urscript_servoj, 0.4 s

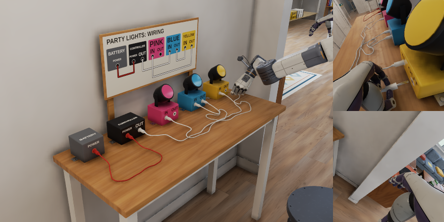R joints -10 60 48 130 72 -101 16, 376 -442 1110, 0 0 -100, 100 0 0, 96, tips 15 -12 123, 21 106 124, 4 106 125, -13 107 122, -28 104 102. L joints 57 11 -79 70 26 -107 159, 611 116 825, 37 1 -93, 10 -99 3, 3, tips 18 -33 107, 19 -56 109, 7 -45 64, -10 -43 57, -22 -41 52. Torso joints 735. Base. Camera -227 1635 1519, 60 -68 -43, -74 -67 1
servoj([-0.1675, 1.0441, 0.8301, 2.2687, 1.2641, -1.7541, 0.2799]) # right
rq_move(0) # right
set_thumb([0.015, -0.012, 0.123]) # right
set_index([0.021, 0.106, 0.124]) # right
set_middle([0.004, 0.106, 0.125]) # right
set_ring([-0.013, 0.107, 0.122]) # right
set_little([-0.028, 0.104, 0.102]) # right
servoj([0.9973, 0.1867, -1.3825, 1.2212, 0.4504, -1.8653, 2.7713]) # left
rq_move(248) # left
set_thumb([0.018, -0.033, 0.107]) # left
set_index([0.019, -0.056, 0.109]) # left
set_middle([0.007, -0.045, 0.064]) # left
set_ring([-0.010, -0.043, 0.057]) # left
set_little([-0.022, -0.041, 0.052]) # left
set_torso([0.735])
set_base([0.000, 0.000, 0.0000])

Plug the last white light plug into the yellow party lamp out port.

servoj([-0.1673, 1.0447, 0.8292, 2.2688, 1.2640, -1.7537, 0.2806]) # right
servoj([1.0039, 0.1992, -1.3833, 1.2270, 0.4669, -1.8482, 2.7170]) # left
rq_move(255) # left
set_thumb([0.018, -0.036, 0.105]) # left
set_index([0.019, -0.052, 0.106]) # left
set_middle([0.007, -0.044, 0.066]) # left
set_ring([-0.010, -0.042, 0.058]) # left
set_little([-0.021, -0.041, 0.053]) # left
set_base([0.000, 0.000, -0.0001])
